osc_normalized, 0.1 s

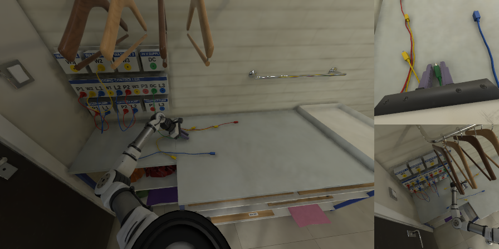R 799 -65 17, 0 -71 -70, -100 1 0, 20. Base. Camera 253 -9 609, 74 -8 -67, -11 -99 0

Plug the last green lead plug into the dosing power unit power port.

[0.000, 0.000, 0.000, 0.000, 0.000, 0.000, 0.78, 0.000, 0.000, 0.000]
